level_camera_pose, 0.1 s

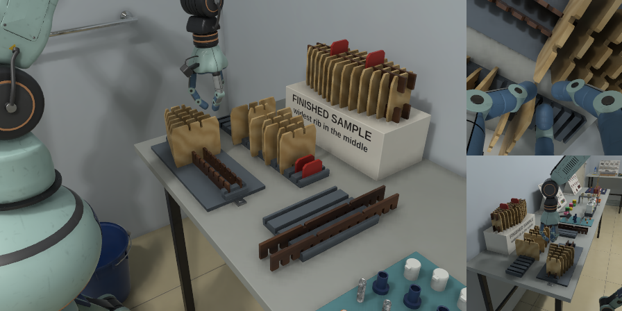R -76 425 968, 1 100 -1, -51 2 86, 17, tips 0 -17 146, 14 8 147, -14 8 147. Base. Camera 579, -3 52 86, 100 5 0
R481606492501600499449502586017t500500500i500500500m500500500 B500500500

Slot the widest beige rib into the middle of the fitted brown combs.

R490607499501600500449501586018
